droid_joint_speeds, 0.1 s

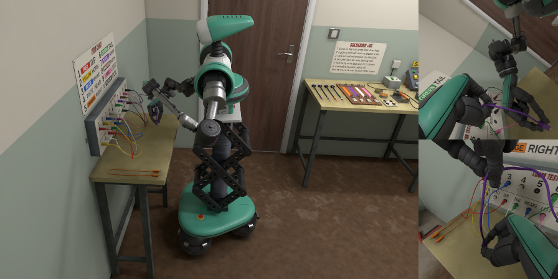R joints 38 18 -63 125 23 -74 73, 330 157 970, -17 55 -82, 95 31 1, 0, tips 15 38 124, 16 59 125, 7 44 63, -10 41 57, -22 41 52. L joints -1 67 18 133 120 -63 -59, 352 163 1104, 31 -40 -86, 4 91 -41, 0, tips 8 -44 122, 18 -47 123, 7 -44 67, -10 -40 61, -21 -40 55. Torso joints 291. Base. Camera 35 1625 1768, 1 -85 -52, -100 -3 4

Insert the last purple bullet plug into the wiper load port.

[0.00, 0.00, 0.00, 0.00, 0.00, 0.00, 0.00, 1.00, 0.009, 0.003, 0.004, 0.000, 0.000, 0.000, 0.001, 0.010, -0.005, 0.004, 0.017, -0.006, -0.005, 0.015, -0.014, 0.11, 0.04, -0.04, -0.13, 0.09, -0.07, -0.06, 0.87, 0.000, 0.000, 0.000, 0.000, 0.000, 0.000, 0.000, 0.007, 0.025, 0.000, 0.000, 0.000, 0.000, 0.000, 0.000, 0.000, 0.000, 0.000, 0.00]
